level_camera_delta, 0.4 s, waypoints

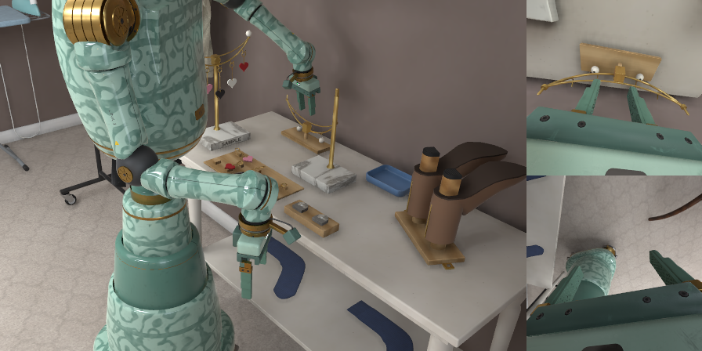R -3 781 957, 0 100 0, -26 0 -97, 110. L 167 746 1814, 16 98 12, -56 -1 83, 46. Base. Camera 881, 1 49 87, 100 -2 0

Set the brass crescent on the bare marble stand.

R500500500 L502526518501493497500 B500500500
